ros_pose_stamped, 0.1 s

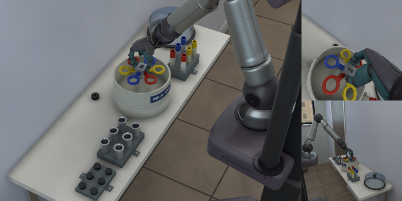R 538 -21 167, 0 -1 -100, 99 14 0, 30, tips 16 23 124, 24 67 125, 7 68 125, -10 43 56, -22 42 51. Base. Camera -320 1060 1365, 43 -56 -71, -80 -60 0
pose: {position: {x: 0.5382, y: -0.0209, z: 0.1667}, orientation: {x: 0.655, y: 0.755, z: -0.002, w: 0.002}}
gripper: {position: 0.0296}
thumb: {thumb_x: 0.0158, thumb_y: 0.0229, thumb_z: 0.1241}
index: {index_x: 0.0241, index_y: 0.0673, index_z: 0.1253}
middle: {middle_x: 0.0067, middle_y: 0.0677, middle_z: 0.1250}
ring: {ring_x: -0.0099, ring_y: 0.0427, ring_z: 0.0555}
little: {little_x: -0.0217, little_y: 0.0416, little_z: 0.0509}
base: {forward: 0.0000, left: 0.0000, turn_left: 0.000}

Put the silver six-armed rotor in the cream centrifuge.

pose: {position: {x: 0.5377, y: -0.0216, z: 0.1531}, orientation: {x: 0.656, y: 0.755, z: -0.002, w: 0.002}}
gripper: {position: 0.0147}
thumb: {thumb_x: 0.0179, thumb_y: 0.0438, thumb_z: 0.1181}
index: {index_x: 0.0219, index_y: 0.0558, index_z: 0.1221}
middle: {middle_x: 0.0062, middle_y: 0.0580, middle_z: 0.1216}
ring: {ring_x: -0.0100, ring_y: 0.0426, ring_z: 0.0555}
little: {little_x: -0.0211, little_y: 0.0407, little_z: 0.0518}
base: {forward: -0.0001, left: -0.0001, turn_left: 0.000}
